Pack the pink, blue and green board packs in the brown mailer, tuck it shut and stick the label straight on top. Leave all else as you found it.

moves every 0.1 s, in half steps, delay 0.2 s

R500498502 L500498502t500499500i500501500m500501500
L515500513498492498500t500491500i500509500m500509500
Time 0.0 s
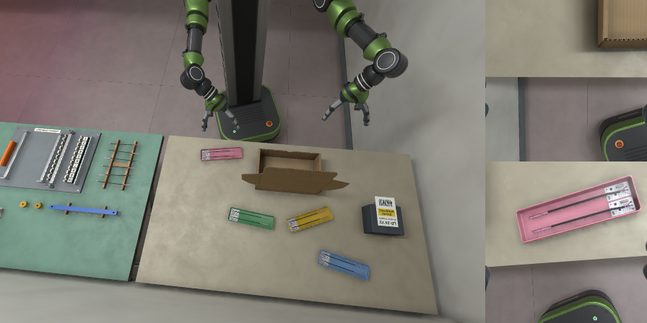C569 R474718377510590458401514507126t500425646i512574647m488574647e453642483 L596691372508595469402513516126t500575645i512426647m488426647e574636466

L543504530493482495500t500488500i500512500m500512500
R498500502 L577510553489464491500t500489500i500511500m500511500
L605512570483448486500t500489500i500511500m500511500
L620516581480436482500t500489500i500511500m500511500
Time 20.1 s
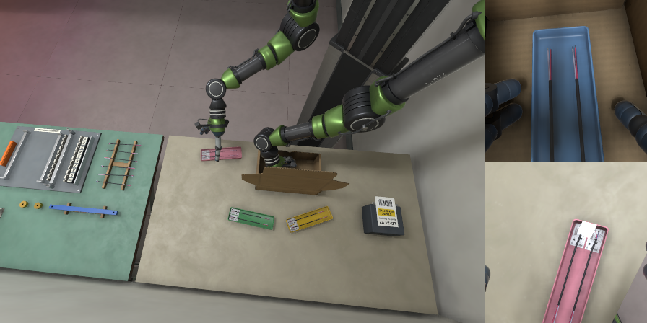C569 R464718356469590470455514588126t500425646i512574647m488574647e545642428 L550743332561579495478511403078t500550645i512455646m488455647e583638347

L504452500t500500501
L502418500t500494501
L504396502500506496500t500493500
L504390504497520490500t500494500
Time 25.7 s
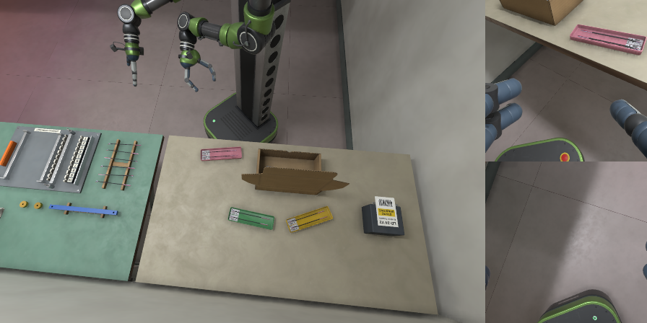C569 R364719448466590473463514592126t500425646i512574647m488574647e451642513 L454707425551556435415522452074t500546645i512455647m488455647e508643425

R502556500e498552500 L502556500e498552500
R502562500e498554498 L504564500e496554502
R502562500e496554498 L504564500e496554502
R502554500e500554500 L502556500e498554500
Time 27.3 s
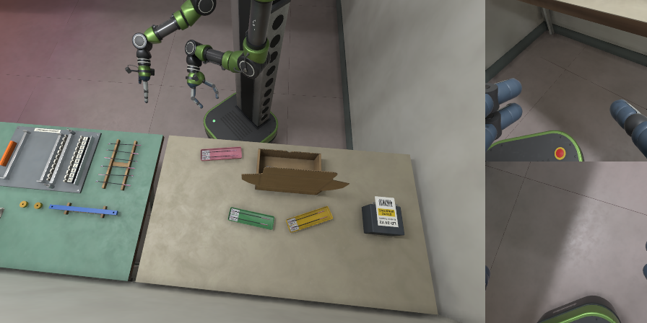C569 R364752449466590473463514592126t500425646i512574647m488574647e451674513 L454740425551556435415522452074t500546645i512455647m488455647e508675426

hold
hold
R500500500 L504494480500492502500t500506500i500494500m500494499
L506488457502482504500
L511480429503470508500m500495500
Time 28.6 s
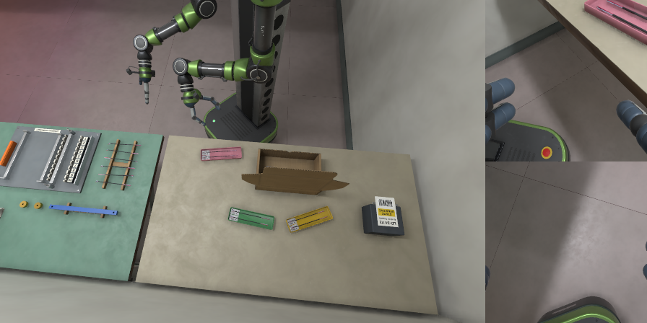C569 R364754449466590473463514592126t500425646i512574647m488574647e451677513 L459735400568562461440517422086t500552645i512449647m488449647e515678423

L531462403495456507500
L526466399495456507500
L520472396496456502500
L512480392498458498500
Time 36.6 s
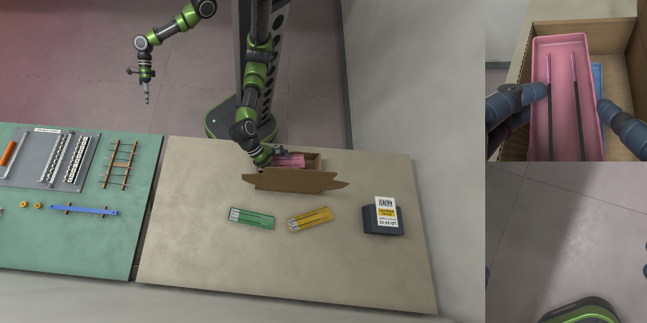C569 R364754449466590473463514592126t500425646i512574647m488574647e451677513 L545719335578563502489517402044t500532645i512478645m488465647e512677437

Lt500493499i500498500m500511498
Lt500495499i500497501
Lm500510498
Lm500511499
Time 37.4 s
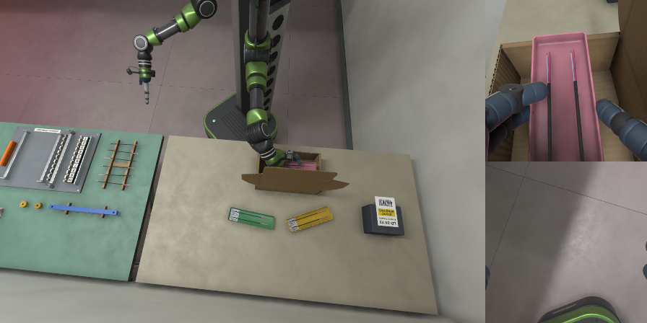C569 R364754449466590473463514592126t500425646i512574647m488574647e451677513 L552722332579562495482515403044t500532645i512477645m488465647e510677439

L500568502
L502572502
L500566502
L500550502
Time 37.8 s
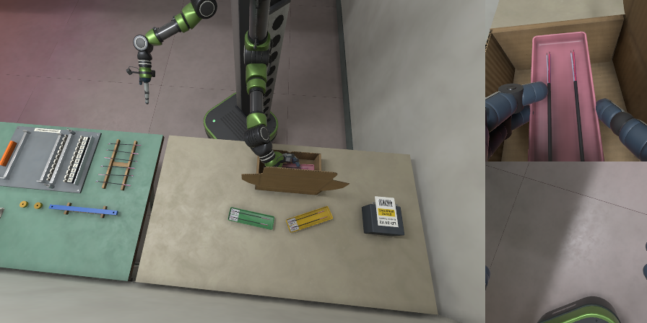C569 R364754449466590473463514592126t500425646i512574647m488574647e451677513 L552730332579561495482515403045t500532645i512477645m488465647e510677437

L500536502
L500522502
hold
hold
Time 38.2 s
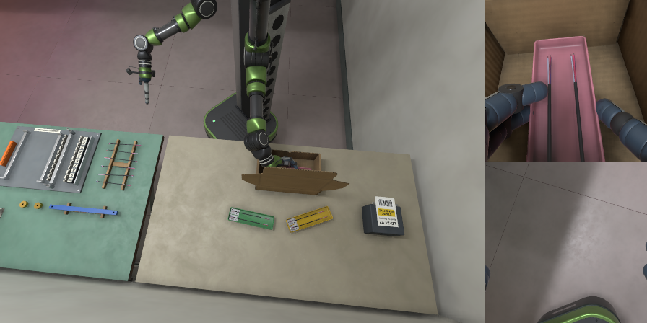C569 R364754449466590473463514592126t500425646i512574647m488574647e451677513 L552738332579561495482515403045t500532645i512477645m488465647e510678436

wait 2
Lt500497500m500506499
Lt500499500m500501500
Lt500501500i500498500m500498500
Lt500503500i500497500m500497500
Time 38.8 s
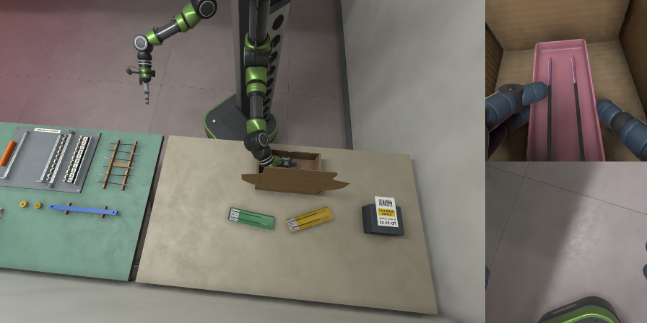C569 R364754449466590473463514592126t500425646i512574647m488574647e451677513 L552739332579562495482515403045t500533645i512477645m488465647e510678435

Lt500504500i500495500m500496500
Lt500508500i500487501m500493500
Lt500511500i500482501m500490500
Lm500494500
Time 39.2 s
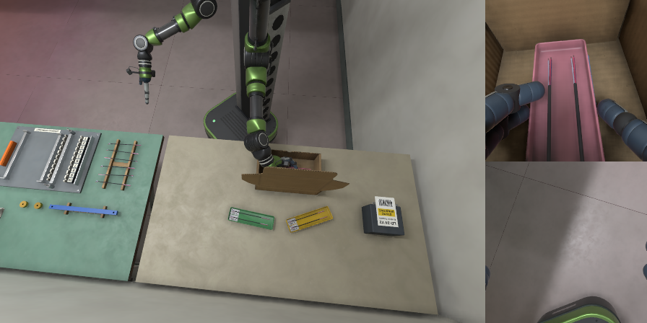C569 R364754449466590473463514592126t500425646i512574647m488574647e451677513 L552739332579562495482515403052t500536645i512473646m488461647e510678435

Li500490500m500498499
hold
hold
hold
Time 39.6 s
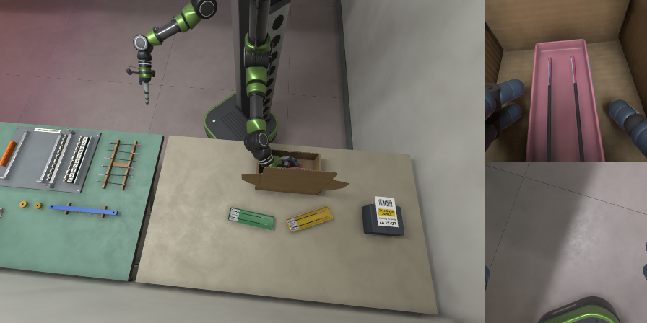C569 R364754449466590473463514592126t500425646i512574647m488574647e451677513 L552739332579562495482515403074t500546645i512456647m488455646e510678435

L502490500
L502474500
L502446502
L500410502
L482388506
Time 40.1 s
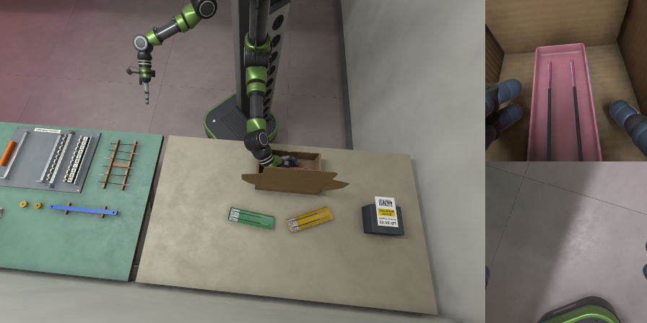C569 R364754449466590473463514592126t500425646i512574647m488574647e451677513 L552737332579562495481515403074t500546645i512455646m488455646e510678436

L453386511
L414412520
L378446526
L354478530500502500500
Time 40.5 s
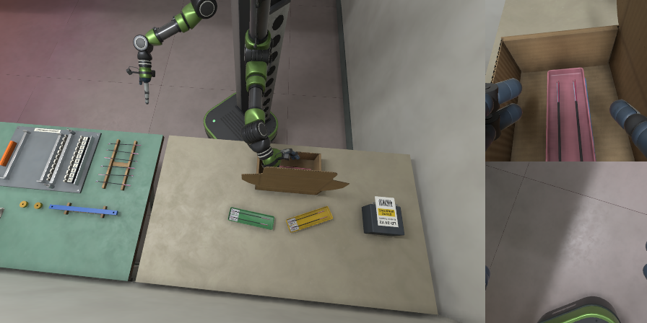C569 R364754449466590473463514592126t500425646i512574647m488574647e451677513 L548720333578562494481515403074t500546645i512455646m488455646e511677439

L344498531498504498500
L340510527496508498500
L339516521496510500500
L340518503498512500500
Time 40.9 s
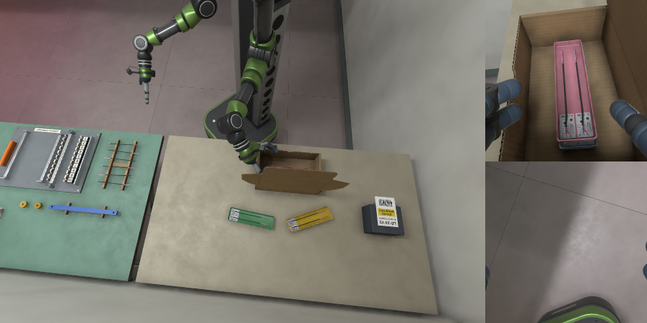C569 R364754449466590473463514592126t500425646i512574647m488574647e451677513 L521716338579561492479514403074t500546645i512455646m488455646e517677438

L345522479500512500500
L360520443502510502500
L379516409502508502500
L404508379504506502500
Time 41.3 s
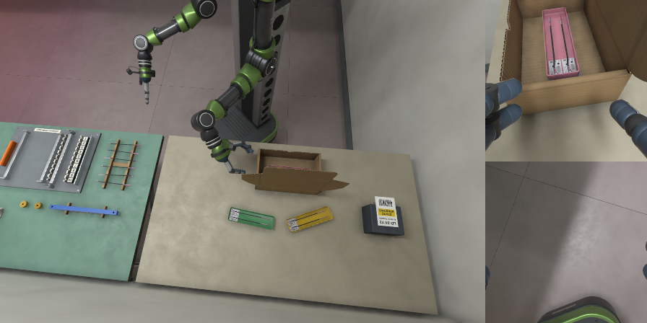C569 R364754449466590473463514592126t500425646i512574647m488574647e451677513 L498719337579560486473513405074t500546645i512455646m488455646e515678430

L428502360
L466500351
L506502349
L549508357
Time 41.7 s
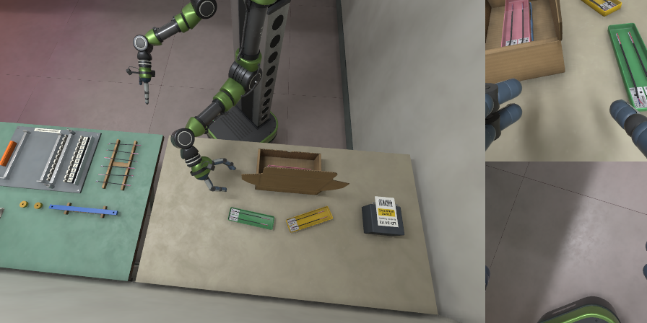C569 R364754449466590473463514592126t500425646i512574647m488574647e451677513 L482720317578560485470515406074t500546645i512455646m488455646e500677411

L586514371
L603518398
L597516424498502502500
L574512453
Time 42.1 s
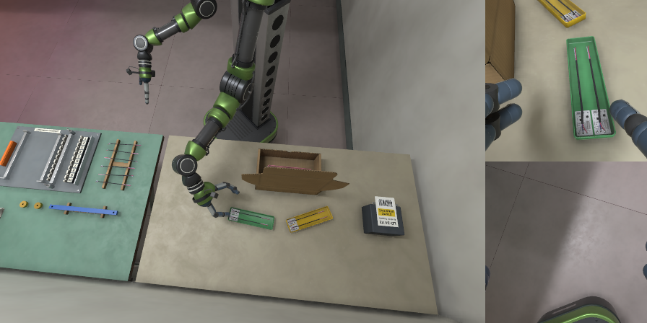C569 R364754449466590473463514592126t500425646i512574647m488574647e451677513 L490722294578561486470516406074t500546645i512455646m488455646e493672394

L542506478
L520502494
hold
hold
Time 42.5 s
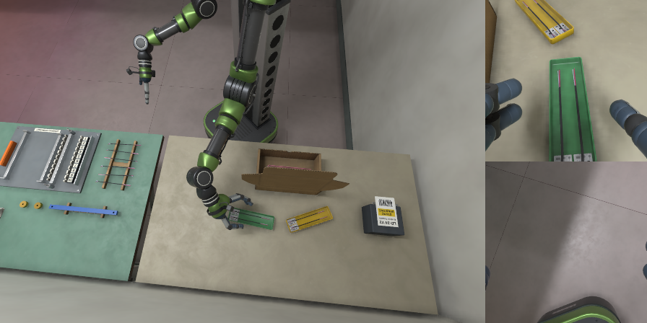C569 R364754449466590473463514592126t500425646i512574647m488574647e451677513 L501724285578561485470515406074t500546645i512455646m488455646e496670389

hold
hold
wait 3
L510514501t500506500i500494500m500494500
L522530498
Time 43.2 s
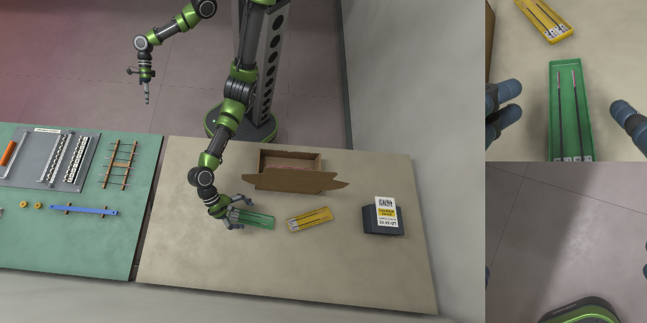C569 R364754449466590473463514592126t500425646i512574647m488574647e451677513 L501724285577561485469515406074t500546645i512455646m488455646e496670389

L534550497
L538562494
L534564495
L530558495
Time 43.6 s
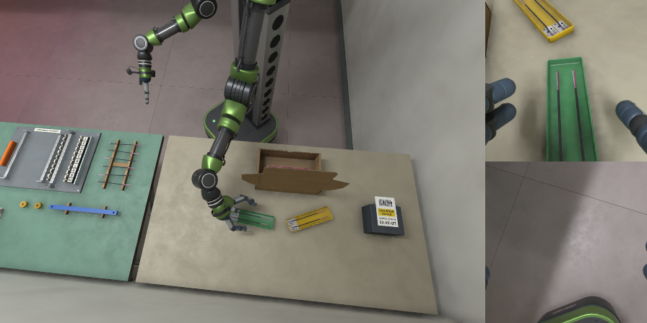C569 R364754449466590473463514592126t500425646i512574647m488574647e451677513 L505730285578561485470515406085t500552645i512450647m488450646e496670388

L522548496
L518542500500500502500
L514534501
L510526501
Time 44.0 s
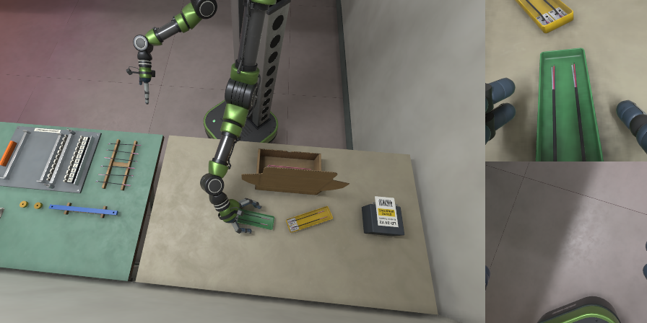C569 R364754449466590473463514592126t500425646i512574647m488574647e451677513 L510741284578561485470515406085t500552645i512450646m488449646e497668384

hold
L502506502
hold
hold
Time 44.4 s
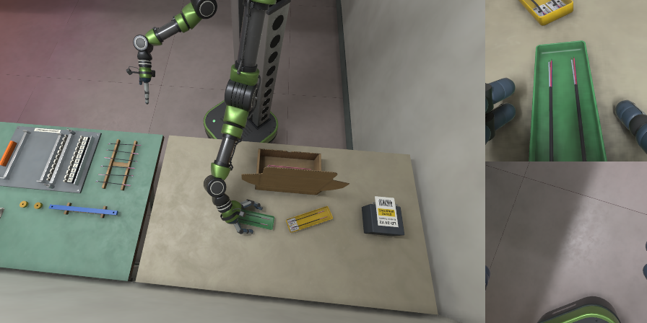C569 R364754449466590473463514592126t500425646i512574647m488574647e451677513 L511743283577562484470514406085t500551645i512450646m488449646e497667382

hold
Lt500491500i500509500m500509500
Lt500487500i500512500m500513500
L502504504i500512500m500513500
Lt500487500i500512500m500512500
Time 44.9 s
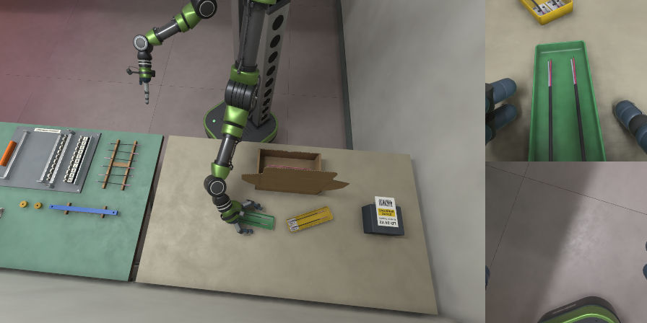C569 R364754449466590473463514592126t500425646i512574647m488574647e451677513 L511744283577562484469514406074t500546645i512456647m488456646e497667382

Lt500499500i500501500m500501500
Lt500491499i500506499m500506499
Lt500481496i500514498m500514498
Lt500471492i500522495m500522495
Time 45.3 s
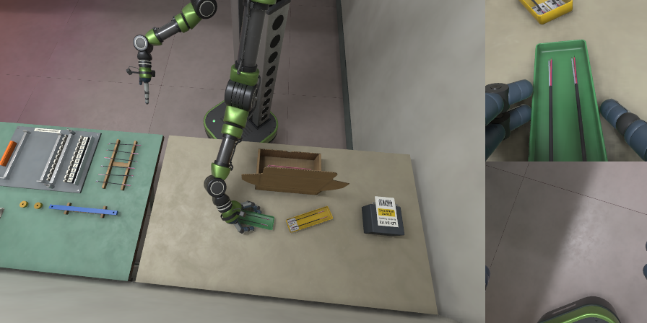C569 R364754449466590473463514592126t500425646i512574647m488574647e451677513 L511744283577562484469514406057t500538645i512464647m488464646e497667382

Lt500473492i500520495m500523495
Li500514497m500528494
Lt500484496i500504500m500525495
Lt500490498i500496502m500522496
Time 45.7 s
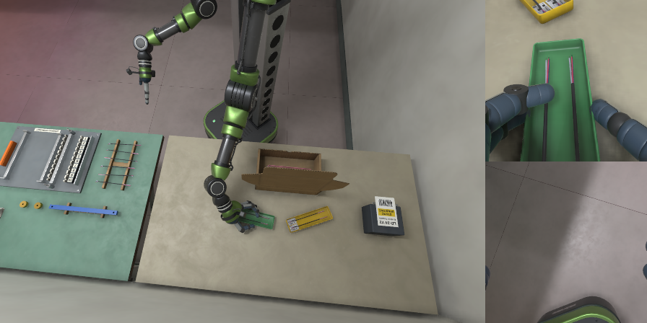C569 R364754449466590473463514592126t500425646i512574647m488574647e451677513 L511744283577562485470515406038t500528643i512484642m488462646e497667382

Lt500495500i500491503m500518497
L502500502t500497500i500490503m500516498
L502494502t500498500i500491502m500513498
L502484502t500499500i500493501m500512499
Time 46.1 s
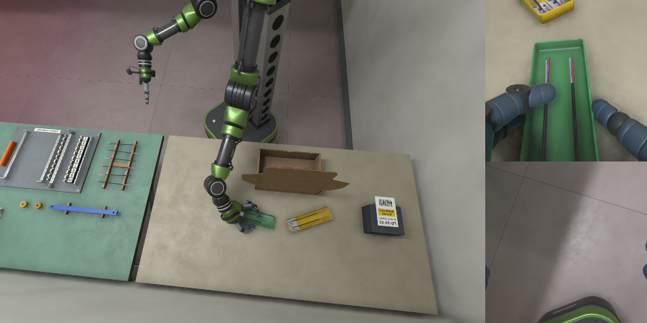C569 R364754449466590473463514592126t500425646i512574647m488574647e451677513 L511744283577562485470515406041t500529644i512480644m488462647e497667382

L500472502
L500458500t500495499i500499500m500514498
L500456502t500490498i500503499m500515497
L500458502t500488498i500505499m500515497
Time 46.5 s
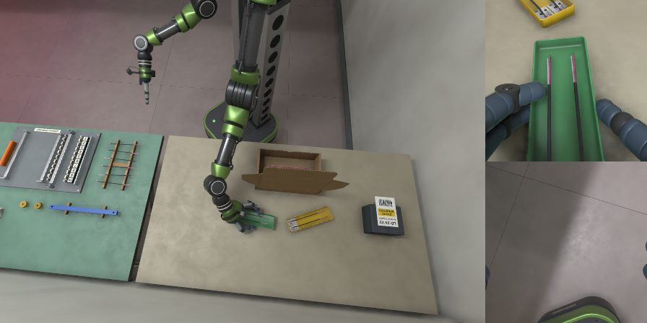C569 R364754449466590473463514592126t500425646i512574647m488574647e451677513 L511741283577562485470515406046t500533645i512474645m488465647e498669384

L500470502
Lt500489498i500502500
Lt500491499i500500501m500513498
Lt500493499i500498501
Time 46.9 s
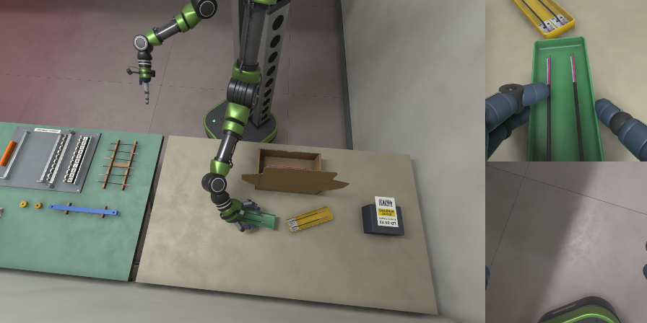C569 R364754449466590473463514592126t500425646i512574647m488574647e451677513 L511736283577562485470515406043t500531645i512478645m488465647e498670386

Lt500494499i500497501m500512498
Lt500495499m500511498
L502492504t500496499i500497500m500510498
L503466508
L505432514t500494499i500499500m500512498
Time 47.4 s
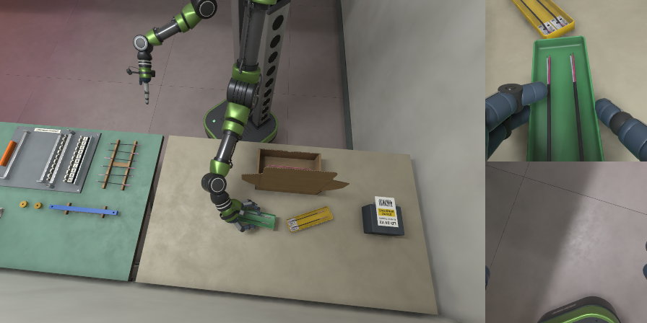C569 R364754449466590473463514592126t500425646i512574647m488574647e451677513 L511735283577562485470515406045t500532645i512476646m488465647e498670386

L508390519t500491499i500502500m500513498
L512360525t500489498i500503500m500514498
L517342529500498500500
L521336530502494500500t500490498m500513498
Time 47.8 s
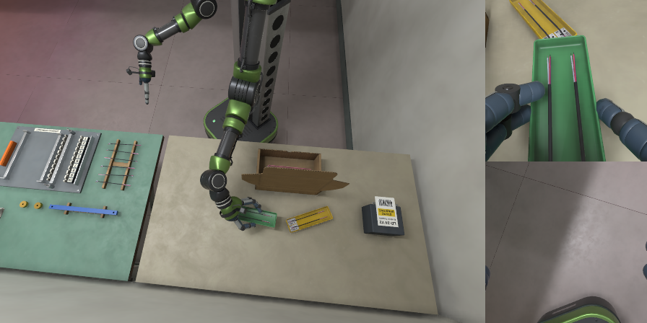C569 R364754449466590473463514592126t500425646i512574647m488574647e451677513 L512724285577562485469515406045t500533645i512475646m488465647e501673393

L525334528504482500500t500493499i500499500m500512498
L529336525506472499500t500494499
L536336523506464499500t500495499i500498500m500511498
L544338524506460499500t500495499i500498500m500510498
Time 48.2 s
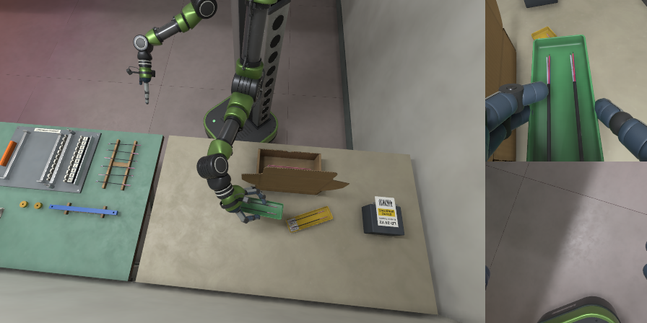C569 R364754449466590473463514592126t500425646i512574647m488574647e451677513 L515700289577562487472515405044t500532645i512477646m488465647e502673395

L556346535506460499500
L565358552506462499500t500494499m500512498
L574384581506466499500t500492499i500501500m500513498
L577412607506472499500t500491498i500502499m500514497
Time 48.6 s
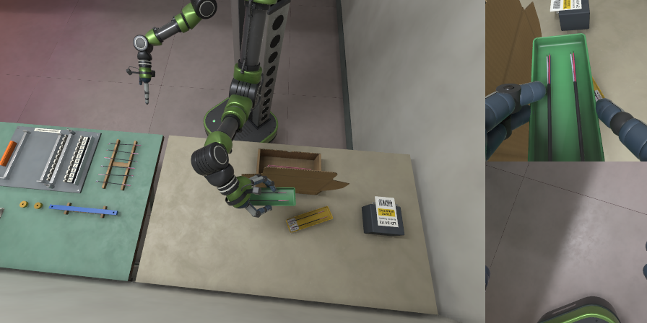C569 R364754449466590473463514592126t500425646i512574647m488574647e451677513 L523671294578563507494518402046t500533645i512474646m488465647e500668383

L577446631506476499500
L572476646504482500500i500502500m500514498
L569508650502486500500m500513498
L566538644
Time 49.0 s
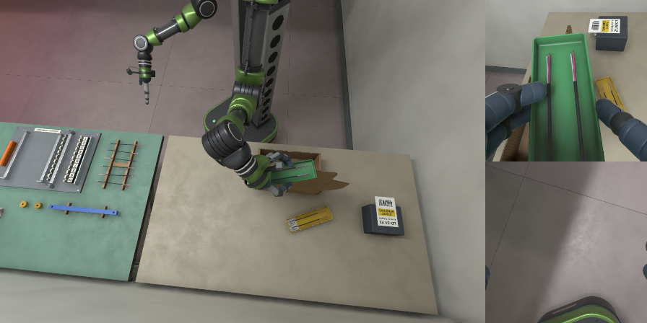C569 R364754449466590473463514592126t500425646i512574647m488574647e451677513 L533658309576563519507521402045t500532645i512476645m488465647e503669385

L558578621500498498500
L551612594500506498500t500493499i500499500m500512498
L540640560498512498500t500494499
L531654533496518498500i500498500m500511498
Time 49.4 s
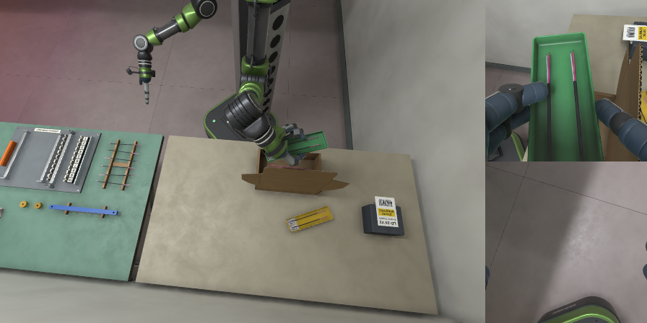C569 R364754449466590473463514592126t500425646i512574647m488574647e451677513 L544663332574563523512521403044t500532645i512477645m488465647e508676404

L523662508496522498500
L517664492494526499500m500513498
L512664479494530499500t500493499
L507660473492532499500t500492499i500501500m500514498
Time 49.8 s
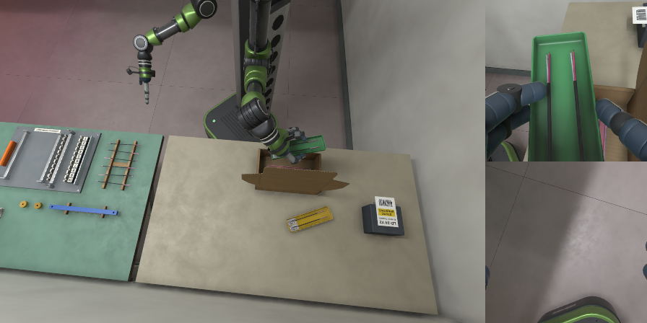C569 R364754449466590473463514592126t500425646i512574647m488574647e451677513 L550687339577562516504520402045t500532645i512475645m488465647e511678428

L505638471494530501500
L504608476494524501500
L502566484m500512498
hold
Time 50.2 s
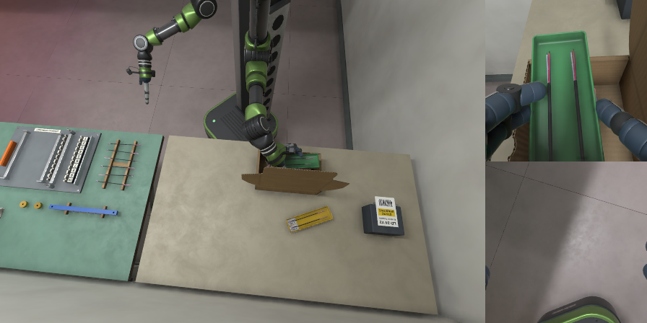C569 R364754449466590473463514592126t500425646i512574647m488574647e451677513 L552713335579561501488517402045t500532645i512475645m488465647e511677438

hold
Lt500493499i500499500m500511498
Lt500494499
hold
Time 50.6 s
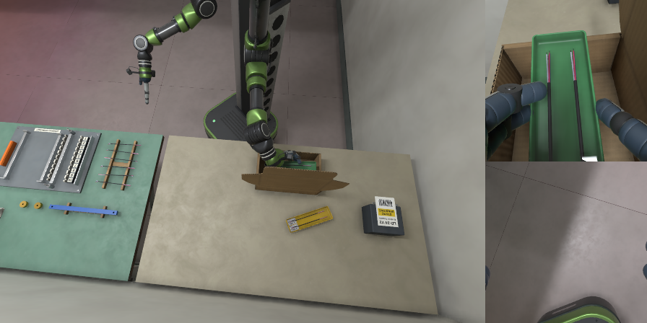C569 R364754449466590473463514592126t500425646i512574647m488574647e451677513 L552721332579561495482515403045t500532645i512476645m488465647e510677438

L500506500
L500520500t500493499m500512498
L500538502
L500552502
L500556502
